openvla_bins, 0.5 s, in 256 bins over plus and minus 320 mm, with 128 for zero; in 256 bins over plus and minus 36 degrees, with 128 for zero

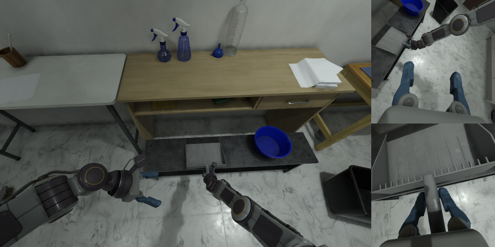R 132 294 941, -4 -11 99, 100 -5 3, 21. L -91 193 461, 73 36 59, 21 69 -69, 72. Base. Camera 1321, 0 -54 -84

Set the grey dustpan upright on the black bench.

128 128 128 125 128 128 184 128 128 128 128 128 128 255 128 128 128
